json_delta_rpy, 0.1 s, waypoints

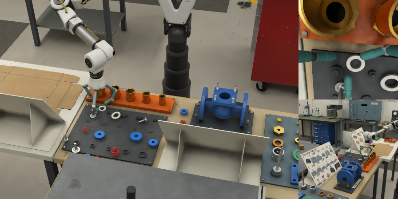R 475 -290 -7, 0 -1 -100, 42 91 -1, 48, tips 0 -30 168, 27 16 168, -27 15 167. Base. Camera 2012 364 1445, -74 -19 -65, -24 97 -2

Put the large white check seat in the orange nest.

{"arm": {"position": {"x": 0.7, "y": 0.9, "z": -11.3}, "rotation": {"roll": 0.7, "pitch": 0.1, "yaw": 0.0}, "thumb": {"thumb_x": 0.0, "thumb_y": 0.0, "thumb_z": -0.1}, "index": {"index_x": 0.1, "index_y": 0.1, "index_z": 0.3}, "middle": {"middle_x": -0.1, "middle_y": 0.0, "middle_z": -0.1}}, "base": {"forward": 0.1, "left": -0.4, "turn_left": 0.0}}
